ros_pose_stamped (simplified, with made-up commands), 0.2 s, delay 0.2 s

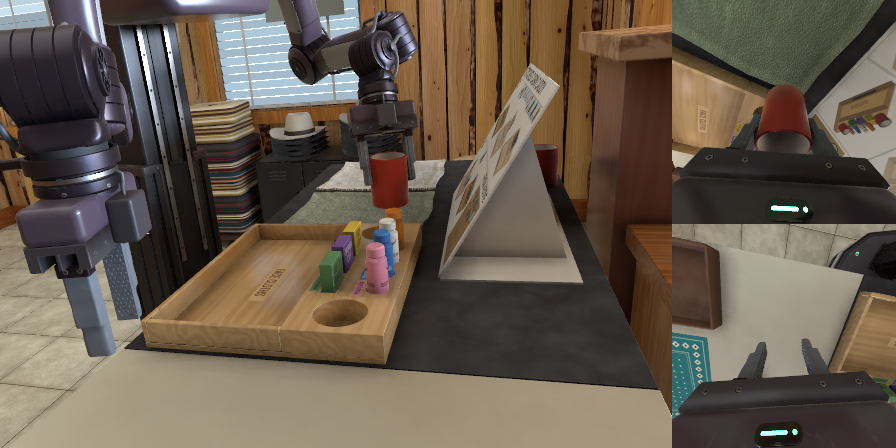R 334 -448 128, 0 0 -100, -51 86 0, 50. L 336 104 116, 21 -27 -94, 79 62 0, 64. Base. Camera 725 -691 341, -51 80 -33, 86 51 -9
right_pose: {position: {x: 0.3335, y: -0.4481, z: 0.1281}, orientation: {x: 0.262, y: -0.965, z: 0.000, w: 0.001}}
right_gripper: {position: 0.0498}
left_pose: {position: {x: 0.3358, y: 0.1042, z: 0.1155}, orientation: {x: 0.430, y: 0.886, z: -0.076, w: 0.157}}
left_gripper: {position: 0.0636}
base: {forward: 0.0000, left: 0.0000, turn_left: 0.000}

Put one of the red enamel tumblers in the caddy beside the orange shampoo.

right_pose: {position: {x: 0.3336, y: -0.4483, z: 0.1278}, orientation: {x: 0.262, y: -0.965, z: 0.000, w: 0.001}}
left_pose: {position: {x: 0.3486, y: 0.0473, z: 0.1151}, orientation: {x: 0.484, y: 0.858, z: -0.084, w: 0.150}}
left_gripper: {position: 0.0588}
base: {forward: -0.0001, left: 0.0000, turn_left: 0.000}
